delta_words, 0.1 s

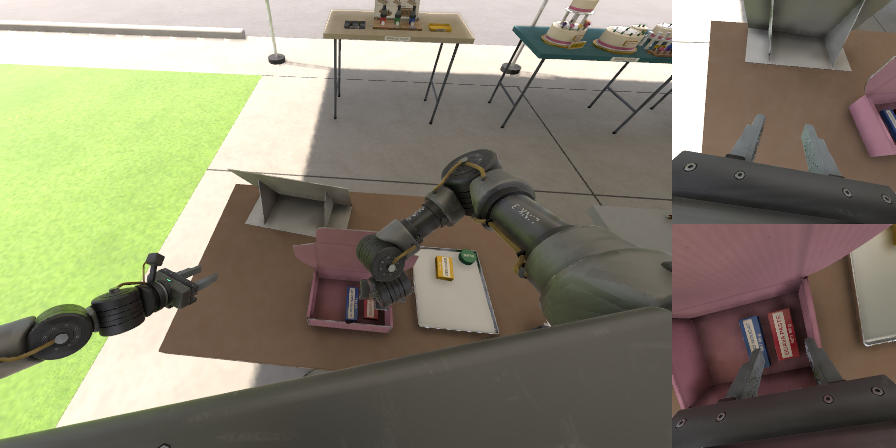R 122 708 256, 3 97 25, 99 0 -10, 52. L -363 635 288, 32 66 68, 91 0 -42, 48. Base. Head -10 54. Camera 1614, 0 81 59, 100 0 0

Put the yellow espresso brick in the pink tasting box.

R right 72 up 10 away 6 cw 1 open 3 L right 2 up 1 tipaway 0 B500500500 E501500
